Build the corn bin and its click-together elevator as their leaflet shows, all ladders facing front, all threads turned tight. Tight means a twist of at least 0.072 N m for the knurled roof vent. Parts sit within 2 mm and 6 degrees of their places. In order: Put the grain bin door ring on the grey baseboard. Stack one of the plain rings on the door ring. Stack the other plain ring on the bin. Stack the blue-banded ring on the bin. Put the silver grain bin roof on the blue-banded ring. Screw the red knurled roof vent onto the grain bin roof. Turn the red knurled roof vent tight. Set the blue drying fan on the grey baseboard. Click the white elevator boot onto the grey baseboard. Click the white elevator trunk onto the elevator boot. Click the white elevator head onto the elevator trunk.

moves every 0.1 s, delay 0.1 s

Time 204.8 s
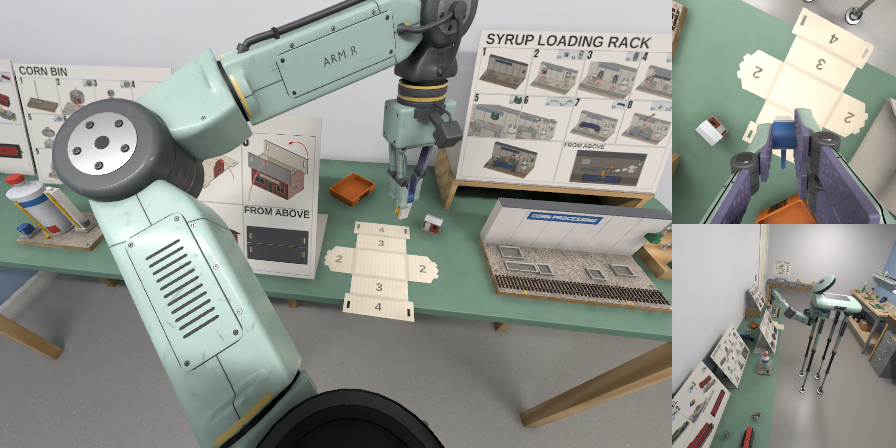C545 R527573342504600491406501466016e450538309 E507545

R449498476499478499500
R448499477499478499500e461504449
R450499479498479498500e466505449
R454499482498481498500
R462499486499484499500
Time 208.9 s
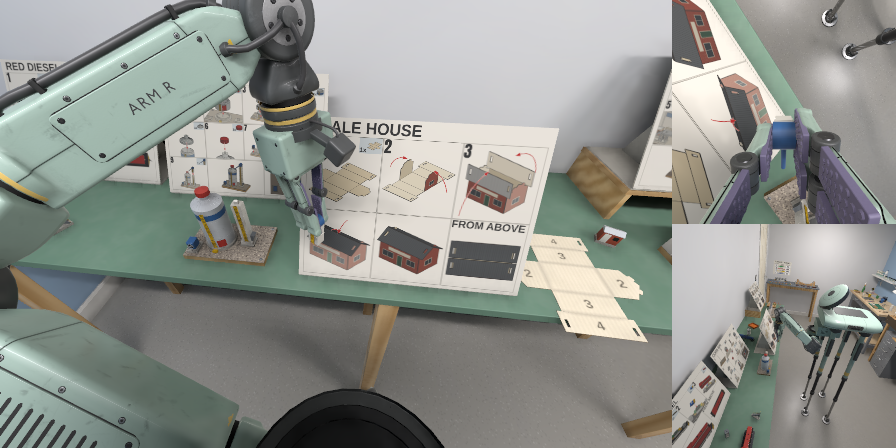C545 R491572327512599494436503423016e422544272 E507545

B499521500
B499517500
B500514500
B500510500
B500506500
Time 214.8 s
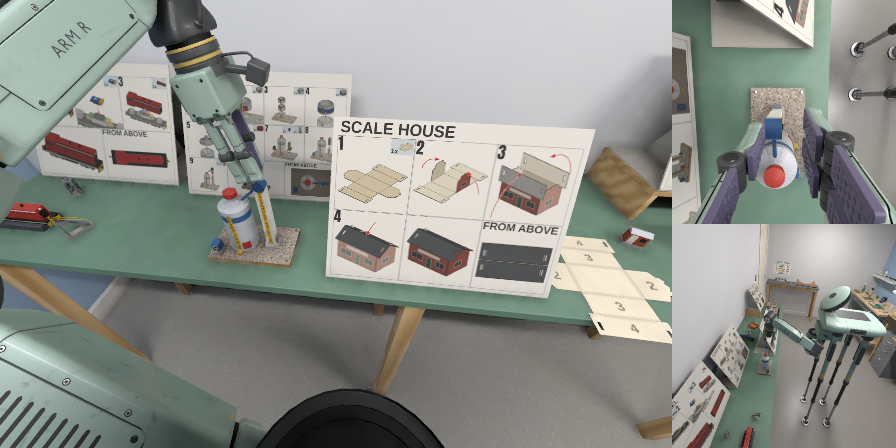C545 R467561343522597497489500401038e423541269 E507545

R528505464e494504482
R527506465e496500481
R525505468e495506489
R519504475e495508495
R514504482
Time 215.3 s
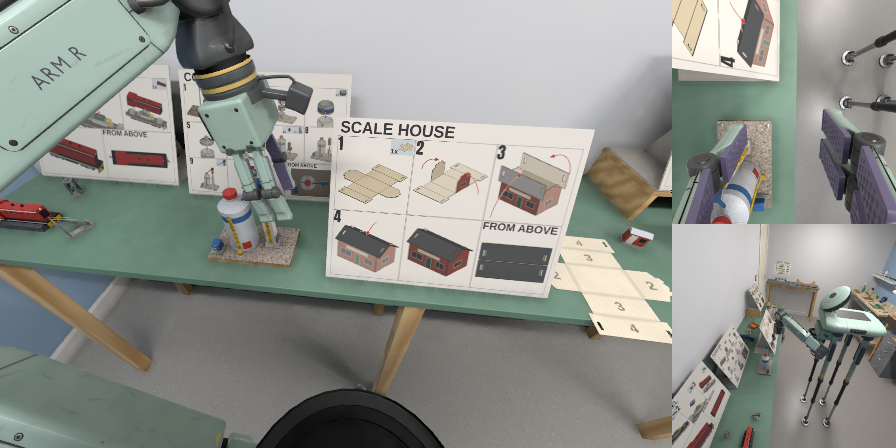C545 R481564326522598498489500401060e420543261 E507545

R508502490
R503501496
hold
hold
hold
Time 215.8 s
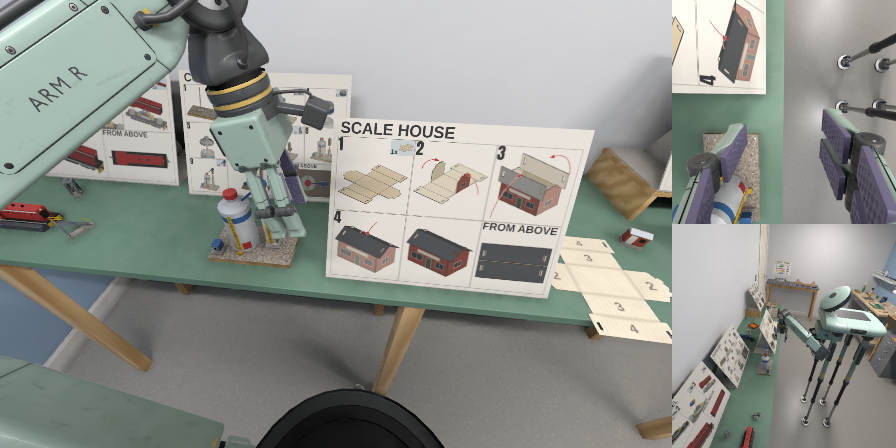C545 R484565322522597497489499401060e420544260 E507545

hold
hold
hold
hold
hold
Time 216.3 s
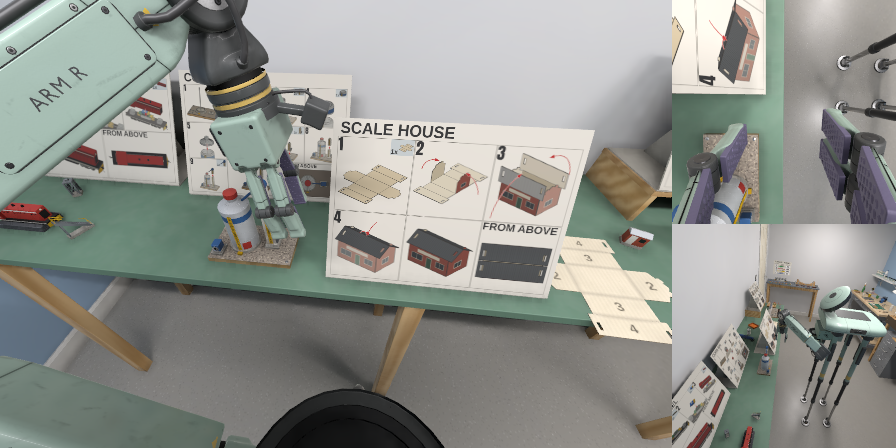C545 R484565322522597497489499401060e420544260 E507545

hold
hold
hold
hold
hold
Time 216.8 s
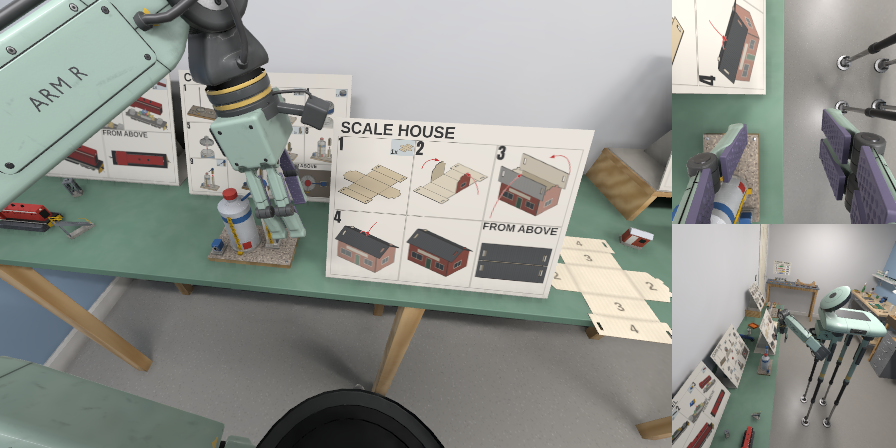C545 R484565322522597497489499401060e420544260 E507545

done
